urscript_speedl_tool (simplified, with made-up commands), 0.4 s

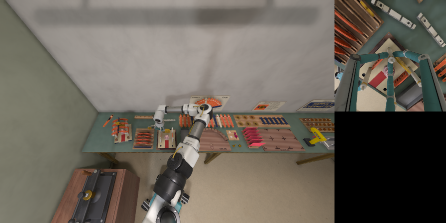R -69 1039 545, 0 99 13, 97 -3 26, 10, tips 0 -11 198, 12 6 198, -9 5 198. Base. Head -59 53. Camera 1149, 0 80 60, 100 0 0

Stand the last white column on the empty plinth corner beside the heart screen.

speedl(in_tool([-0.004, 0.002, 0.010, 0.00, 0.00, 0.00]), a=5)
rq_move(246)
set_thumb([0.000, 0.011, -0.005])
set_index([-0.016, -0.009, -0.010])
set_middle([0.015, -0.008, -0.010])
set_base([0.000, 0.000, 0.000])
set_head([0.00, 0.00])
